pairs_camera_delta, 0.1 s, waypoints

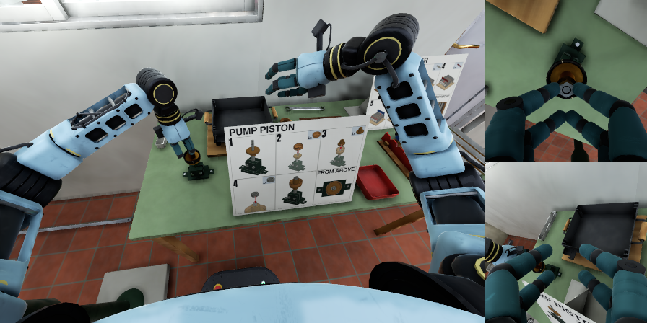R 87 -197 438, -63 -6 77, 77 -10 62, 30, tips 19 -23 131, 19 23 131, -19 23 131, -19 -23 131. L -192 -33 556, -1 60 80, 57 66 -49, 12, tips 19 14 130, 19 -14 131, -19 -7 128, -19 6 128. Base. Camera 1373, 0 -60 -80

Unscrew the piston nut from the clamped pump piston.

R: position x=-1 y=-1 z=+0 rotation rx=+0.1 ry=+0.0 rz=+0.0 grip=-1 thumb thumb_x=+0 thumb_y=+0 thumb_z=+0 index index_x=+0 index_y=+0 index_z=+0 middle middle_x=+0 middle_y=+0 middle_z=+0 ring ring_x=+0 ring_y=+0 ring_z=+0 | L: position x=+13 y=+6 z=-5 rotation rx=+0.0 ry=-29.3 rz=-39.2 grip=-12 thumb thumb_x=+0 thumb_y=-7 thumb_z=-2 index index_x=+0 index_y=+11 index_z=-4 middle middle_x=+0 middle_y=+3 middle_z=-1 ring ring_x=+0 ring_y=-3 ring_z=-2 | base forward=+0 left=+0 turn_left=+0.0
